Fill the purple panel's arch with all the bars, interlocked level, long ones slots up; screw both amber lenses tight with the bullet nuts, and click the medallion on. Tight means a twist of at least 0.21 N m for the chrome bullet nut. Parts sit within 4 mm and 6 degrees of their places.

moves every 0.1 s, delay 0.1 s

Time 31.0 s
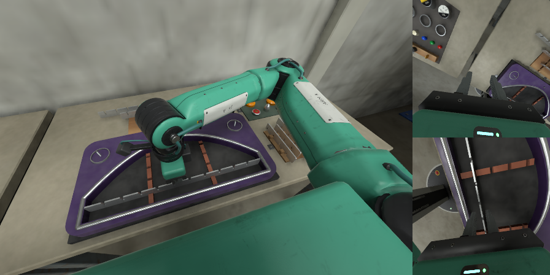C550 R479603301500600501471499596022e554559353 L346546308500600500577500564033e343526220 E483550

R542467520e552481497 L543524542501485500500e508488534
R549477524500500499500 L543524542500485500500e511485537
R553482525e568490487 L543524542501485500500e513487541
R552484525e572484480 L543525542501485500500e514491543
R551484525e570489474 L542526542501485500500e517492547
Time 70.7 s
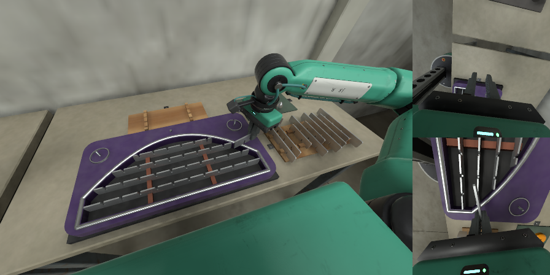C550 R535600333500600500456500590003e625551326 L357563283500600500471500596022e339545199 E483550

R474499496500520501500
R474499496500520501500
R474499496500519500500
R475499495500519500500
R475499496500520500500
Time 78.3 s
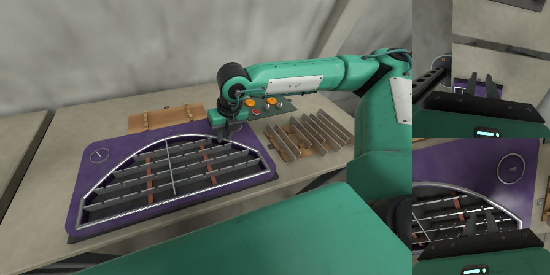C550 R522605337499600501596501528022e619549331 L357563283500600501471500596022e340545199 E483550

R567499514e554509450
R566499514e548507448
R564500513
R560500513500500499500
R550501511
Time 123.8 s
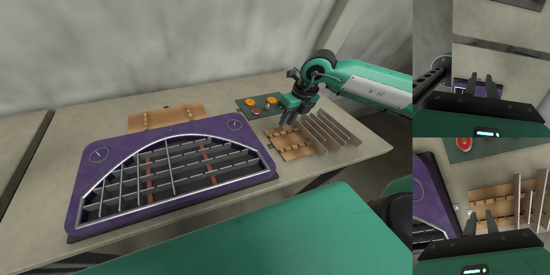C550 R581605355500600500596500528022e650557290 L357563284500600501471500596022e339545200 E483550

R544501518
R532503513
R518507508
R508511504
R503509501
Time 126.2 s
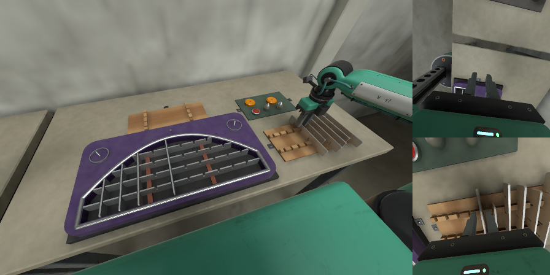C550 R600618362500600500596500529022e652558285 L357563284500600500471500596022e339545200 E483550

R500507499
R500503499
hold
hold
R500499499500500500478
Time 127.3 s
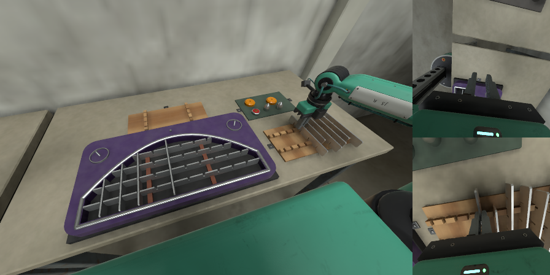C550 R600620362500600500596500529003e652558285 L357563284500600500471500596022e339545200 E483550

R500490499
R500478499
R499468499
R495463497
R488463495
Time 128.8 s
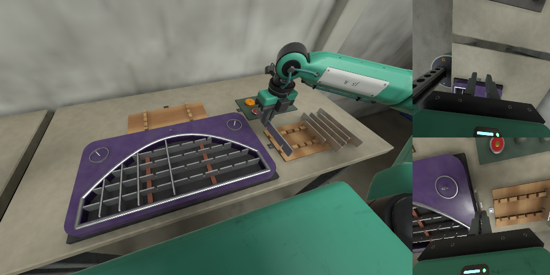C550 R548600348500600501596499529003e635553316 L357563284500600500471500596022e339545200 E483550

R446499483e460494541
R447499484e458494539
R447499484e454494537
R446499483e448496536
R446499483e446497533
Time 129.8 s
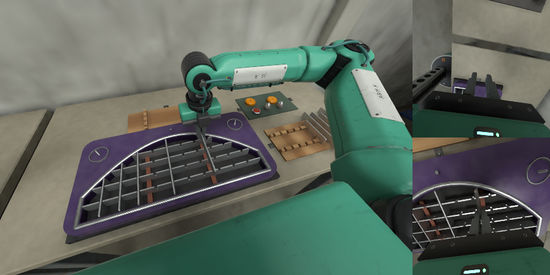C550 R492599333500600500596500529003e586547348 L357562283500600501471500596022e340545200 E483550

R447499483
R447499483
R450499484
R455499486
R466502489
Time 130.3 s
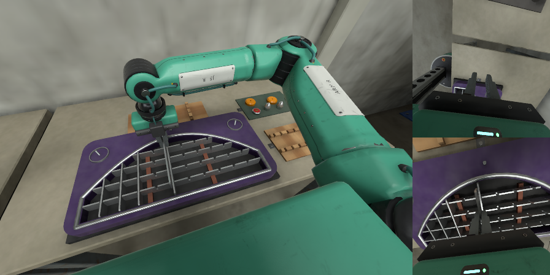C550 R461599324501600500596499529003e550546352 L358562283500600500471500596022e340545200 E483550

R476506492
R488511496
R496513499
R500510499
R501505499
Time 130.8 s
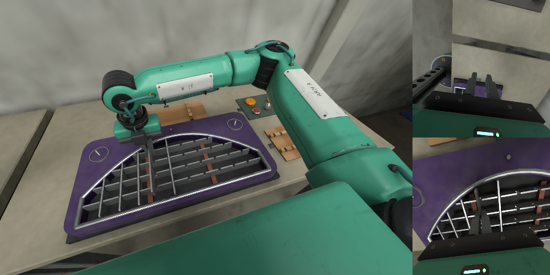C550 R454605322500600500596500529003e542548351 L358562283500600500471500596022e340544200 E483550

hold
hold
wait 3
R502499500
hold
hold
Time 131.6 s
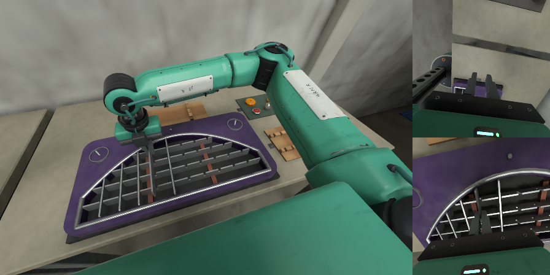C550 R454605322500600501596500529003e542549351 L358562283500600501471500596022e340545200 E483550

R502499499
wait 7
R501503499500501500500
R501508498
R502512498
R502514499
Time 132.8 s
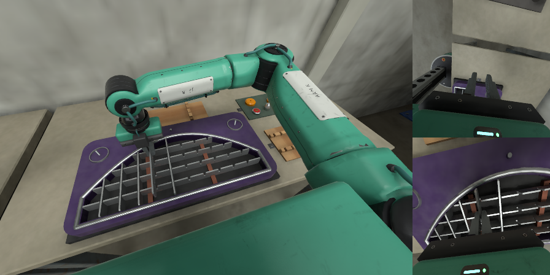C550 R454608322500600501596500528003e542551351 L358562283500600501471500596022e340545200 E483550

R501515499
R501515500
R501514500
R501511500
R500507500
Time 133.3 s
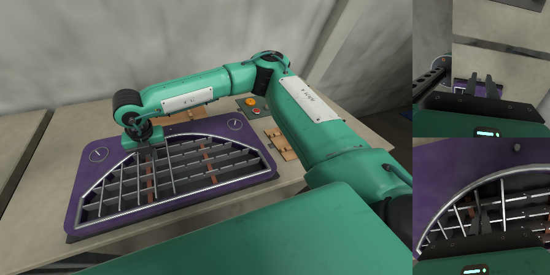C550 R455616322500600500596500528003e542555352 L358562283500600501471500596022e340545200 E483550

hold
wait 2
R501501500500500500519
R501500500
hold
hold
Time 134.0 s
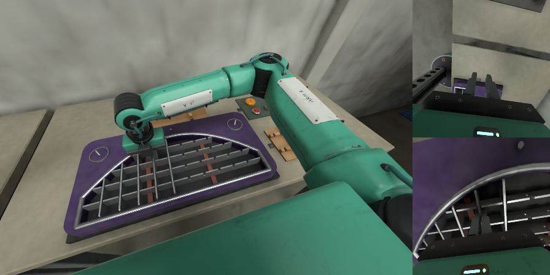C550 R454617322500600501596499529004e542555352 L358562283500600501471500596022e340545200 E483550

hold
hold
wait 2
R501492499
R502483500
R505473500
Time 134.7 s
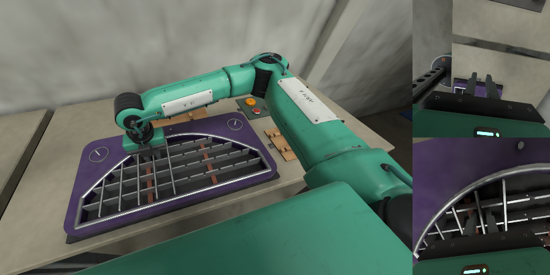C550 R454615322500600501596500528022e542553351 L358562283500600500471500596022e340544200 E483550

R511469501
R524476505
R538488508
R552496512e552495502
R561498514e562498499
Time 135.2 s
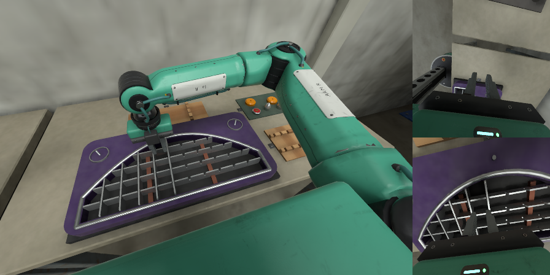C550 R467604325500600501596500528022e559548352 L358562283500600501471500596022e340544200 E483550

R565499514e567501494
R565500514500500500500
R565500514
R565500514
R565500514
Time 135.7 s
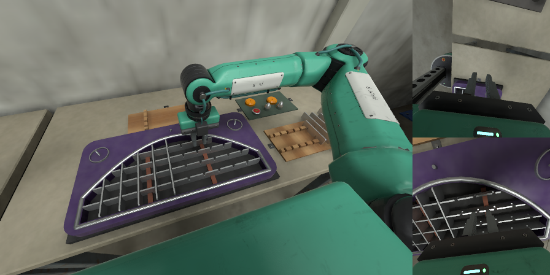C550 R501604332499600500596501528022e597550344 L358562283500600501471500596022e340545199 E483550

R565500514e567502465
R565500514
R565499514
R565500515
R565500515
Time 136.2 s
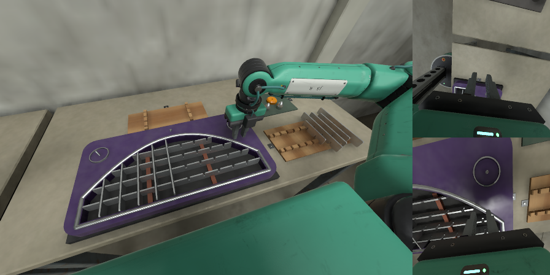C550 R535604339499600500596501528022e630553321 L357562283500600501471500596022e339545200 E483550

R565499514e542504448
R564499514501500499500e535501449
R564499515
R564500514
R564499514
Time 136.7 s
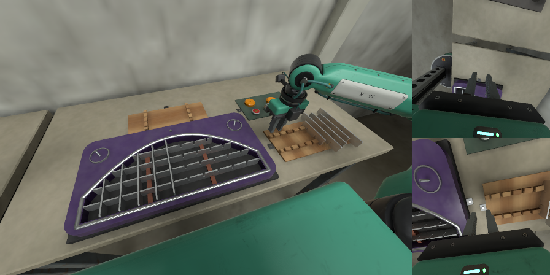C550 R566605346499600500596500528022e646555298 L357563284500600501471500596022e339545200 E483550

R564499514
R561499514
R557499513
R546501511
R534503508
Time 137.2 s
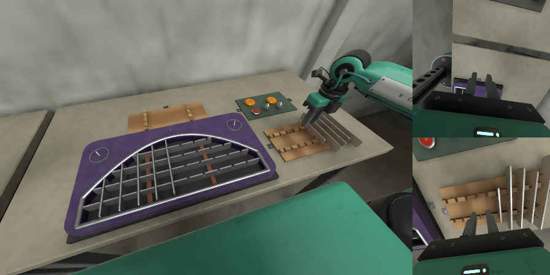C550 R603605354500600500596500528022e654557276 L357563284500600501471500596022e339545200 E483550

R520506505
R510509502
R503509500
R500505499500500500500
R499502499
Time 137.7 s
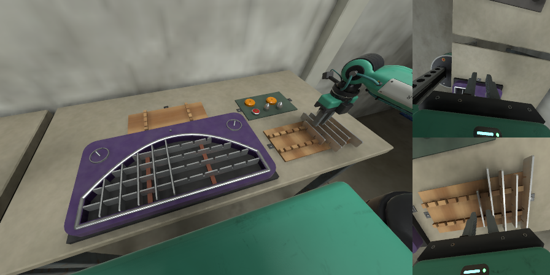C550 R610609356500600500596500528022e655557274 L357563284500600500471500596022e339545200 E483550

hold
hold
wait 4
R499499499
hold
hold
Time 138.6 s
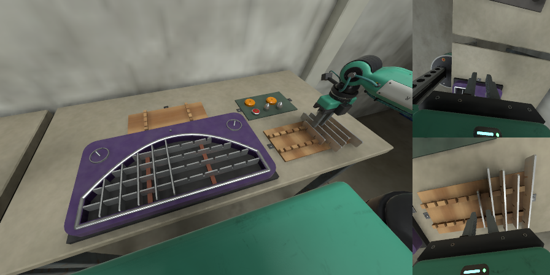C550 R610610356500600500596500528022e655557274 L357563284500600500471500596022e339545200 E483550

hold
R500506499
R500512499501499500500
R500516498
R500517499
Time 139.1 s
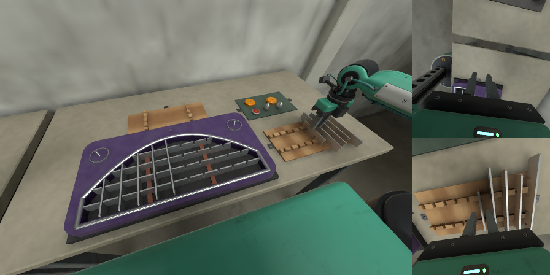C550 R610614356500600501596500529022e655557274 L357563284500600500471500596022e339545200 E483550

R500516499
R500512499
R500507499
R500503499
hold
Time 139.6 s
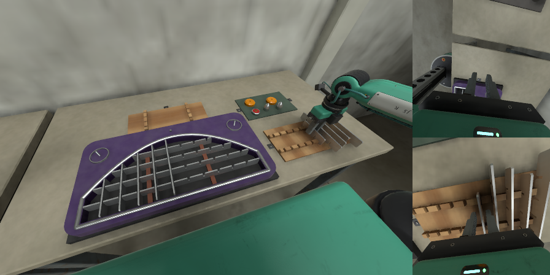C550 R610620356500600501596500529022e655557274 L357563284500600500471500596022e339545200 E483550

hold
R500499499500500500478
hold
hold
hold
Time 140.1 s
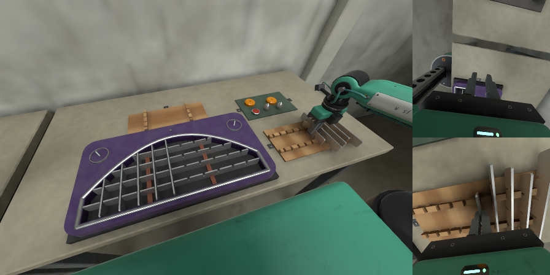C550 R610620356500600501596499529003e655557274 L357563284500600500471500596022e339545200 E483550

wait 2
R500496499e500503500
R500491499e500503500
R500480499e500502500
R499469499e500500501
R496464496e499500502
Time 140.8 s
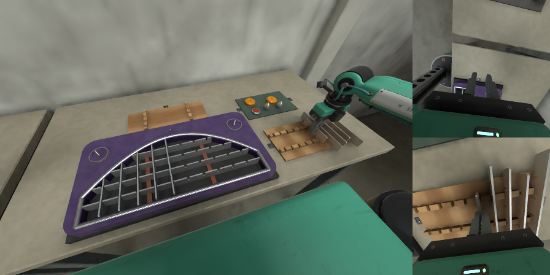C550 R610614356500600501596500529003e655557274 L357562284500600500471500596022e339545200 E483550

R490463494e499499505
R479472490e498499508
R468482485e497499511
R459491481
R453497478
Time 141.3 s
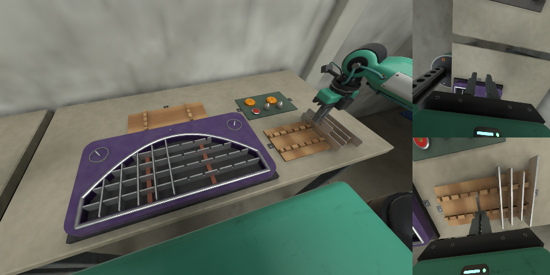C550 R599600351500600501596499529003e654557278 L357562284500600500471500596022e339545200 E483550

R450500477
R450500478
R450500478
R450500477499501500500e485495535
R450500477e481492539
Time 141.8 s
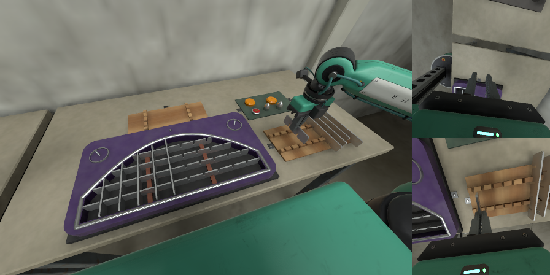C550 R574600341500600501596499529003e650556288 L357562284500600500471500596022e339545200 E483550

R450499478e477491543
R450499478e474492545
R451499478
R455500479
R460501481
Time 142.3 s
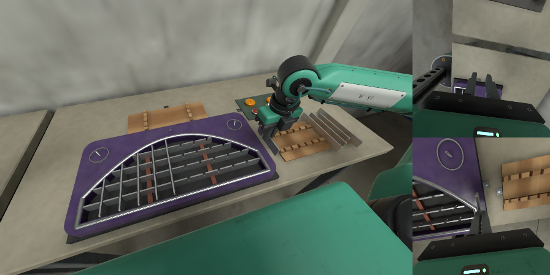C550 R545600329501600501596499528003e634552317 L357563284500600500471500596022e339545200 E483550

R469504486
R479508490
R489511494
R496512497
R500510499
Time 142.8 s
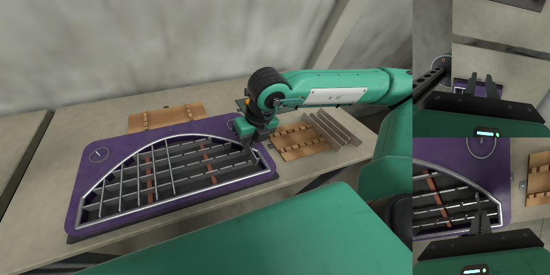C550 R532603323501600500596499528003e625552326 L357563283500600500471500596022e340545200 E483550

R501506500
hold
hold
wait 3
R502499499
hold
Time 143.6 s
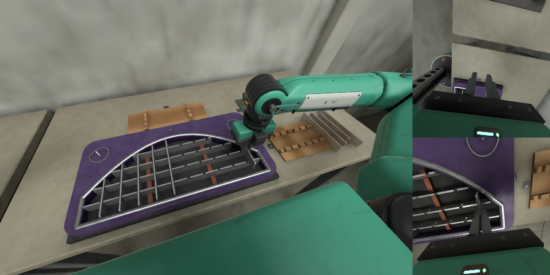C550 R532606323500600500596500528003e625553327 L357563283500600501471500596022e339545200 E483550

hold
hold
R501500500
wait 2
R501499499
hold
R501500498
R500503497
R500508497e500501501
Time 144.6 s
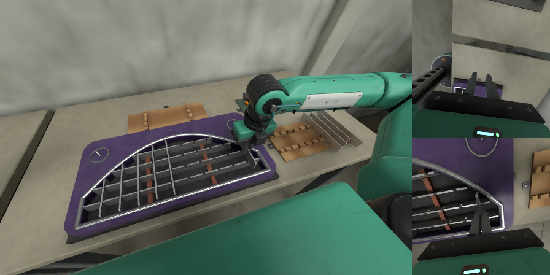C550 R532607323500600500596500528003e625554326 L357563283500600500471500596022e339545200 E483550

R500512497e500501501
R501514498
R501515499500499501500
R501515499
R500513499500500500500
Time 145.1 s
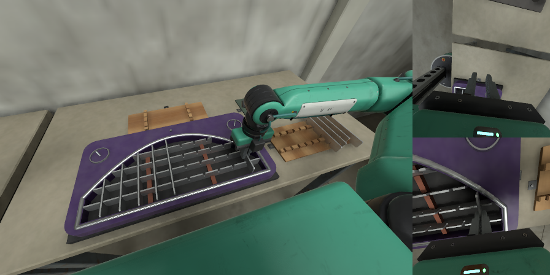C550 R532614322500600500596500529003e625556326 L357563283500600501471500596022e340545200 E483550

R500509500
R501504500
R501502499
R501501499
hold
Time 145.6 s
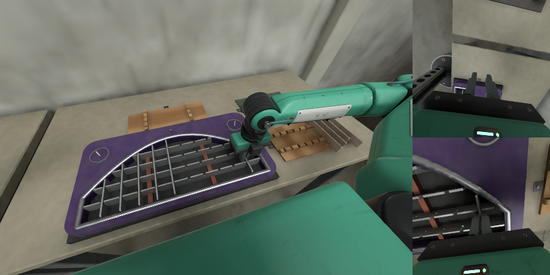C550 R532618323500600501596500529003e625558327 L357563284500600501471500596022e339545200 E483550

hold
R501500499499500500519
R501499499
hold
hold
